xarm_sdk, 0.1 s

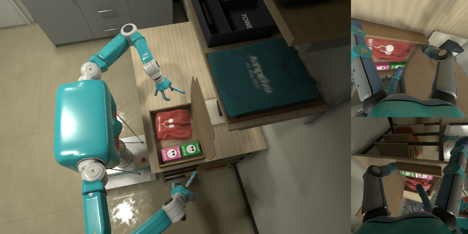R 431 -389 195, 29 38 -88, -68 72 9, 57, tips 0 -41 124, 95 0 109, 0 30 124, -96 0 109. L 456 133 169, 37 -33 -87, 46 88 -14, 58, tips 0 41 124, 96 0 108, 0 -30 124, -96 0 108. Base. Camera 376 -457 1226, 7 39 -92, 98 -19 0
right.set_servo_cartesian([431.3, -389.0, 195.3, 174.4, 28.0, -139.2])
right.set_gripper_position(386)
right.move_thumb(0.0, -41.0, 123.6)
right.move_index(95.3, 0.0, 109.5)
right.move_middle(0.0, 29.7, 123.5)
right.move_ring(-95.6, 0.0, 109.2)
left.set_servo_cartesian([456.5, 133.0, 168.8, -171.1, 28.1, 156.8])
left.set_gripper_position(388)
left.move_thumb(0.0, 41.2, 123.5)
left.move_index(96.2, 0.0, 108.3)
left.move_middle(0.0, -29.8, 123.6)
left.move_ring(-96.3, 0.0, 108.5)
base.move(0.0, 0.0, 0.0)

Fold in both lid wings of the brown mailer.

right.set_servo_cartesian([453.7, -385.3, 200.8, 173.5, 36.0, -138.2])
right.set_gripper_position(284)
right.move_thumb(0.0, -28.2, 123.6)
right.move_index(96.6, 0.0, 108.7)
right.move_middle(0.0, 25.2, 123.5)
right.move_ring(-97.0, 0.0, 108.2)
left.set_servo_cartesian([458.9, 151.2, 179.3, -169.5, 35.5, 154.7])
left.set_gripper_position(288)
left.move_thumb(0.0, 28.5, 123.6)
left.move_index(95.9, 0.0, 108.7)
left.move_middle(0.0, -25.1, 123.6)
left.move_ring(-96.4, 0.0, 108.4)
base.move(0.3, 0.0, 0.0)
